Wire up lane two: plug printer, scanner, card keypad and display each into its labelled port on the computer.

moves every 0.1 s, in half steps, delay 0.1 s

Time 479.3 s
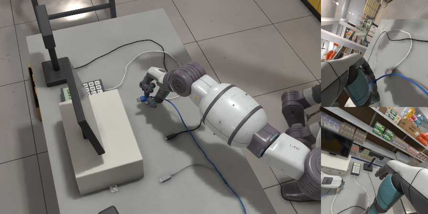C549 R513694538500600500400500509119t521486652i530630654m506630655e565666646 L487771494450586491532509406003t524459633i527427635m509444578e606737399

L459530490
L466520487
L471510490t501493497i501506497
L482502494t501496498i500504498
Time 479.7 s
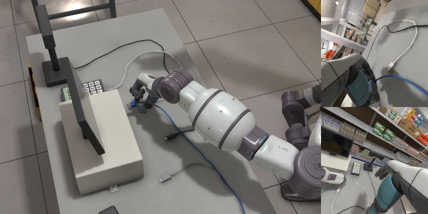C549 R513694538500600500400500509119t521486652i530630654m506630655e565666646 L479776493450586491532509406003t524459633i527427635m509444578e601741403

hold
L500498500
hold
hold
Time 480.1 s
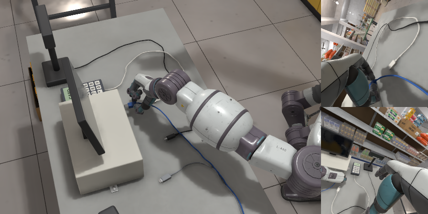C549 R513694538500600499400500509119t521486652i530630654m506630655e565666646 L477776492449586491532509406004t524460633i527427635m509444578e600742403

L495500497503498502500
L490500494508498502500
L488500493
L491500495
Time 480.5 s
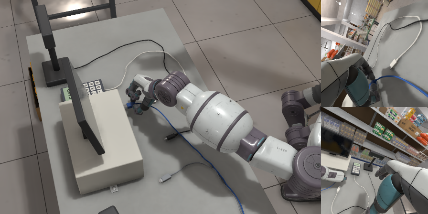C549 R513694538500600499400500509119t521486652i530630654m506630655e565666646 L476776491449586493533512406004t524460633i527427635m509444578e600742403

L492500498
L491500499
L492498498
hold
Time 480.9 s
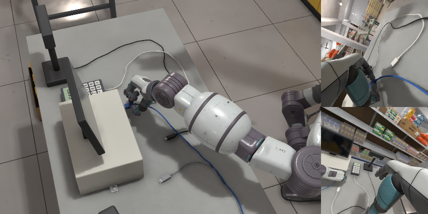C549 R513694538500600499400500509119t521486652i530630654m506630655e565666646 L475776491448585494533513406004t524460632i527427635m509444578e600743404

Lt501494498i501505497
L498502499t501493498i501506497
Lt501490497i502509496
L495502497t502486494i503513493m500500501
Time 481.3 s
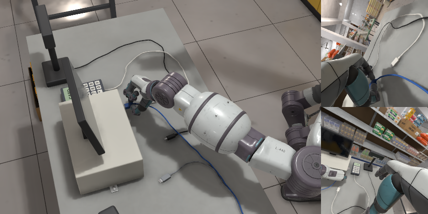C549 R513694538500600499400500509119t521486652i530630654m506630655e565666646 L474776491448585494533513406003t524459632i527427635m509444578e599743404

L489502496t502485493i503515492
L484502495t501484493
L484502495
L484502495t501484493m500500499
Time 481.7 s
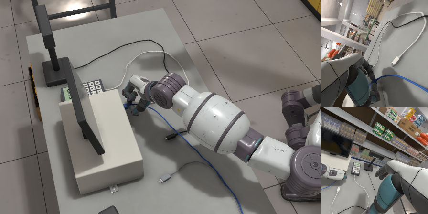C549 R514694538500600499400500509119t521486652i530630654m506630655e565666646 L473776490448585494533513406003t525459632i528427635m509444579e599743404

L481502493
L479502492
L479504492
hold
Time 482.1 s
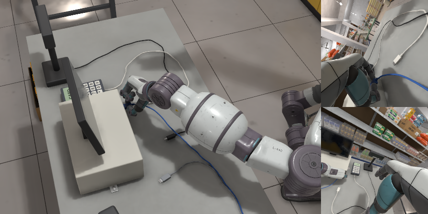C549 R514694538500600499400500509119t521486652i530630654m506630655e565666646 L471776490448585493533513406003t525459633i528427635m509444578e598743405

hold
hold
L497502501t501488495i501512495
L501502503499500497500t500496498i500504498
L517506507498504487500t500501500i501500500
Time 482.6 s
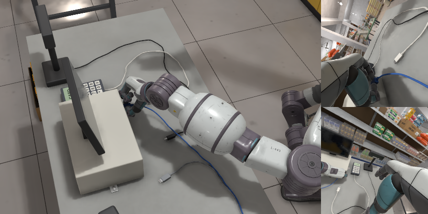C549 R514694538500600499400500509119t521486652i530630654m506630655e565666646 L470776490448585493533513406003t524459633i528427635m509444578e597744406

L529510510497506477500i501499500e485486505
L526508511497506482500t501501500e488488505
Lt501501500i500499500
Lt501503500i500497500
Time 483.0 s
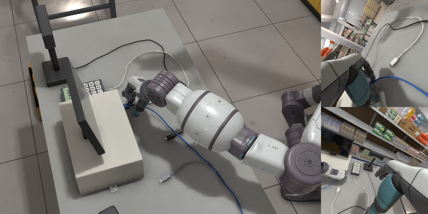C549 R513694538500600500400500509119t521486652i530630654m506630655e565666646 L474777491457590493531508405005t524461633i528426635m509444578e595742406

hold
Lt500495500i499504500m500501515
Lt499495500i499505500
Lt499495500
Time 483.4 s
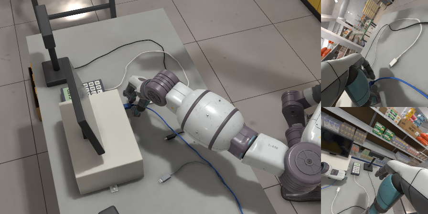C549 R513694538500600499400500509119t521486652i530630654m506630655e565666646 L475777491457590493531507405007t525462633i528424635m509445581e595742406

Lt500501500i500502500
L500500500t501497498i501504498m500500499
Lt501493497i502508496m500501496
Lt501489495i502510494
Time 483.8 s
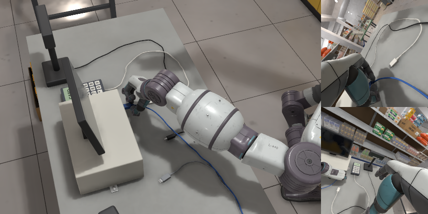C549 R513694538500600499400500509119t521486652i530630654m506630655e565666646 L475777491457590493531507405003t524460633i527428636m509445593e595742406

Lm500500496
Lt500491497i501508496m500500496
Lt500494498i500505497m500500496
Lm500500496
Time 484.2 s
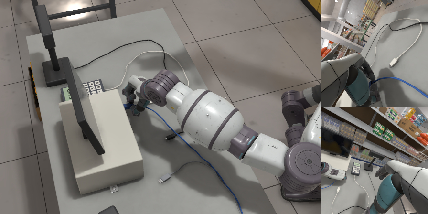C549 R513694538500600499400500509119t521486652i530630654m506630655e565666646 L475777491457590493531507405002t524460633i527428636m509446588e595742406

Li501506497m500500496
Lm500500496
L497500501t501492497i502508496m500500496
L494500499m500499497
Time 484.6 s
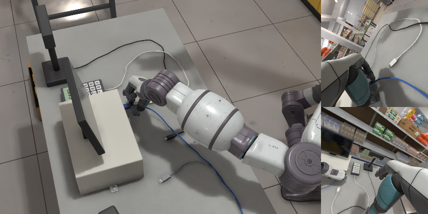C549 R513694538500600499400500509119t521486652i530630654m506630655e565666646 L475777491457590493531507405002t524460633i527428636m509446582e595742406

L489498496t501491496i502509495m500499498
L486498496t500489496i501510495m500499499
L486498496t500487495i501512494m500499499
Lt500486494i502513493
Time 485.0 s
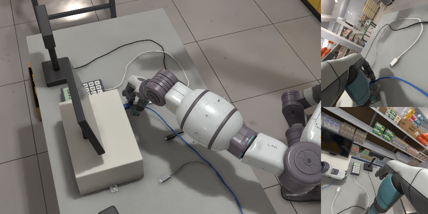C549 R514694538500600499400500509119t521486652i530630654m506630655e565666646 L474777491458590493531507405003t526460633i528428636m509445579e594742407

Lt500484493i503515492
Lt500482492i503516491
hold
L495502497t500485493i503514492
L501502498t499487494i502512493
L504502500t499488495i502511494
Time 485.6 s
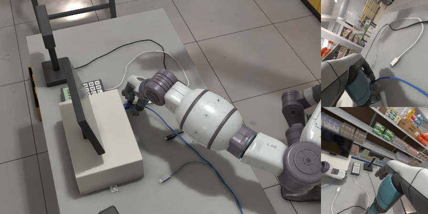C549 R514694538500600499400500509119t521486652i530630654m506630655e565666646 L474777491457590493531507405003t526460633i527428636m509444579e594742407

Lt499489495i502510494
L503500502t500494498i501505498
Lt501500500i500501500
Lt501501500i500499500
